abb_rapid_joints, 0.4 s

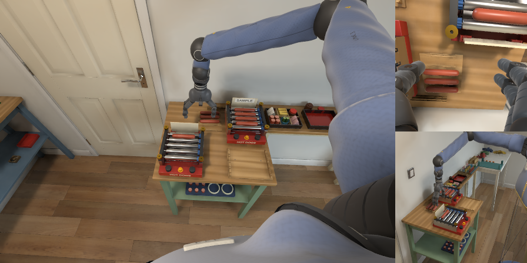R joints 95 40 -115 97 -67 1 78, 782 -267 163, 0 2 -100, 37 93 2, 126, tips 0 -75 177, 15 74 178, -15 73 178. Torso joints 880. Base. Head -19 51. Camera 130 -32 870, 59 -20 -78, -33 -94 0
MoveAbsJ [94.8,40.2,-115.2,96.9,-66.7,1.2,77.5], vmax, fine, tool0;
g_MoveTo 126.5;
Set_thumb [0.0,-75.5,176.7];
Set_index [15.2,73.6,178.2];
Set_middle [-15.2,73.4,178.5];
Set_torso [880.1];
Set_base [0.0,0.0,0.0];
Set_head [-19.1,50.8];

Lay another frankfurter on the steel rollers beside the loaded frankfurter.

MoveAbsJ [91.6,40.4,-118.3,87.1,-62.7,2.2,67.9], vmax, fine, tool0;
Set_index [15.2,73.9,178.1];
Set_middle [-15.2,74.1,178.4];
Set_torso [879.0];
